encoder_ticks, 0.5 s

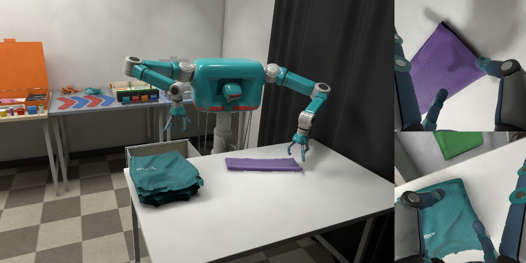R joints 71 91 -80 137 88 -72 24, 307 -338 1020, 0 1 -100, 79 61 0, 60, tips 0 -36 123, 95 0 110, 0 37 123, -93 0 111. L joints 45 65 -63 103 76 -72 -50, 412 327 881, -2 -9 -100, 11 99 -9, 59, tips 0 36 123, 95 0 110, 0 -36 123, -96 0 108. Torso joints 536. Base. Camera 1773 -472 1615, -91 15 -39, 15 99 3
2852,3081,1139,3605,3051,1223,2318,60,0,-36,123,95,0,110,0,37,123,-93,0,111,2565,2788,1327,3220,2916,1231,1475,59,0,36,123,95,0,110,0,-36,123,-96,0,108,536,0,0,2048

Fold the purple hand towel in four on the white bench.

2852,3081,1138,3605,3051,1223,2319,60,0,-37,123,97,0,107,0,37,123,-96,0,108,2539,2758,1311,3182,2885,1262,1464,60,0,36,123,97,0,108,0,-37,123,-96,0,109,536,0,0,2048
